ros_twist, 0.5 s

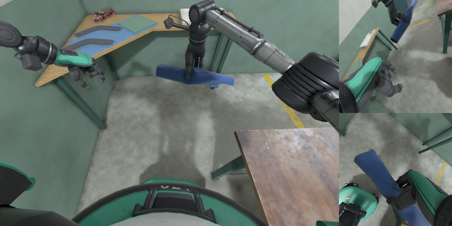R 551 -48 154, -57 1 -82, 82 -2 -57, 27, tips 20 18 125, 19 63 127, 4 58 127, -13 55 122, -28 52 109. L 444 303 194, -1 0 -100, -70 72 0, 20, tips 15 -22 124, 16 -72 125, 6 -43 74, -10 -41 66, -21 -39 60. Base. Head 4 52. Camera 110 4 526, 55 4 -83, 6 -100 -1

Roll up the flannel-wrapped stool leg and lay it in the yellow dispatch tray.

right_twist: {linear: {x: 0.000, y: 0.000, z: 0.000}, angular: {x: 0.00, y: 0.00, z: 0.00}}
right_gripper: {position: 0.013}
right_thumb: {thumb_x: 0.000, thumb_y: 0.000, thumb_z: 0.000}
right_index: {index_x: 0.000, index_y: 0.000, index_z: 0.000}
right_middle: {middle_x: 0.000, middle_y: 0.000, middle_z: 0.000}
right_ring: {ring_x: 0.000, ring_y: 0.000, ring_z: 0.000}
right_little: {little_x: 0.000, little_y: 0.000, little_z: 0.000}
left_twist: {linear: {x: 0.000, y: 0.000, z: 0.000}, angular: {x: 0.00, y: 0.00, z: 0.00}}
left_gripper: {position: 0.020}
left_thumb: {thumb_x: 0.000, thumb_y: 0.000, thumb_z: 0.000}
left_index: {index_x: 0.000, index_y: 0.000, index_z: 0.000}
left_middle: {middle_x: 0.000, middle_y: 0.000, middle_z: 0.000}
left_ring: {ring_x: 0.000, ring_y: 0.000, ring_z: 0.000}
left_little: {little_x: 0.000, little_y: 0.000, little_z: 0.000}
cmd_vel: {linear: {x: 0.053, y: 0.014}, angular: {z: 0.030}}
head: {pan: 0.00, tilt: 0.00}
